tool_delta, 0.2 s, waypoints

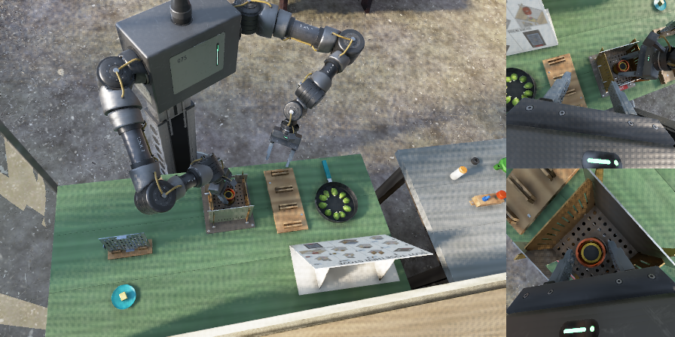R 48 1336 597, 40 91 -15, -35 0 -94, 62. L 226 1143 663, -18 82 -54, -95 0 32, 70. Base. Camera 1460, 10 87 47, 99 -11 0

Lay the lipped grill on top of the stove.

R510501477500500500478 L500500500 B500500500
